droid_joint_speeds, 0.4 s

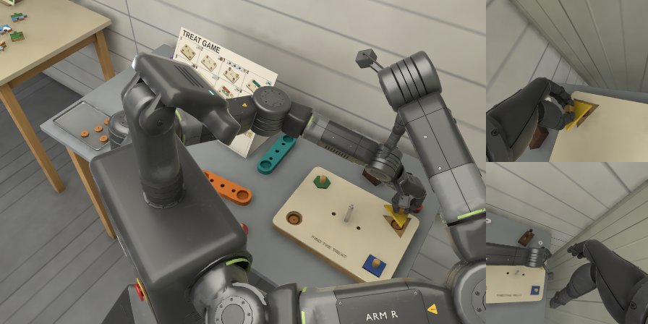R joints 115 34 -73 103 -99 101 -114, 456 -115 458, 0 0 -100, 100 0 0, 96, tips 15 -12 123, 21 106 124, 4 106 125, -13 107 122, -28 104 102. L joints 83 -2 -98 54 62 -50 45, 605 -106 100, -1 0 -100, -92 40 1, 10, tips 16 -34 124, 24 -59 125, 7 -59 125, -10 -42 56, -22 -42 51. Torso joints 327. Base. Camera -97 -394 1010, 35 55 -76, 85 -53 1

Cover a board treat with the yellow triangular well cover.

[0.01, -0.01, 0.00, -0.01, 0.00, 0.00, 0.00, 0.00, 0.000, 0.000, 0.000, 0.000, 0.000, 0.000, 0.000, 0.000, 0.000, 0.000, 0.000, 0.000, 0.000, 0.000, 0.000, -0.12, -0.10, 0.15, -0.19, -0.11, -0.01, -0.12, 1.00, 0.000, 0.000, 0.000, 0.000, 0.000, 0.000, 0.000, 0.000, 0.000, 0.000, 0.000, 0.000, 0.000, 0.000, 0.000, -0.003, 0.000, 0.000, 0.000]
